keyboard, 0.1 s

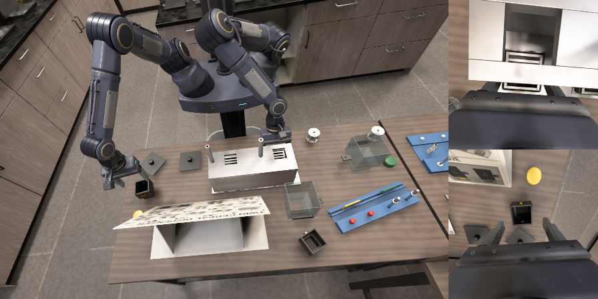R -428 700 359, 0 100 0, -97 0 -23, 81. L 112 785 478, 2 92 -39, -100 0 -6, 80. Base. Camera 832, -11 83 55, 99 13 0

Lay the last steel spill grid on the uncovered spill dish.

L> z14
